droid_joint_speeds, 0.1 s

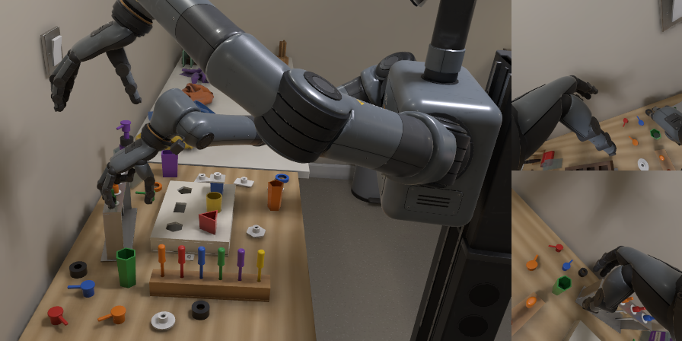R joints 56 12 -46 83 27 -80 41, 646 87 192, 0 0 -100, 94 34 0, 59, tips 17 9 124, 27 84 125, 6 84 125, -13 40 66. L joints 100 67 -66 78 -104 90 -129, 639 201 462, 1 0 -100, -94 -34 0, 96, tips 17 13 122, 29 -106 123, 6 -107 125, -18 -107 121. Torso joints 653. Base. Camera 278 961 764, 10 -88 -47, -99 -14 6

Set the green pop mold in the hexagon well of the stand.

[0.26, -0.07, -0.67, -0.49, 0.19, 0.58, 0.36, 0.38, 0.000, 0.000, 0.000, 0.000, 0.000, 0.000, 0.000, 0.000, 0.000, 0.000, 0.000, 0.000, 0.00, 0.01, 0.00, 0.01, 0.00, 0.00, 0.00, 0.00, 0.000, 0.000, 0.000, 0.000, 0.000, 0.000, 0.000, 0.000, 0.000, 0.000, 0.000, 0.000, -0.002, 0.000, 0.000, 0.00]
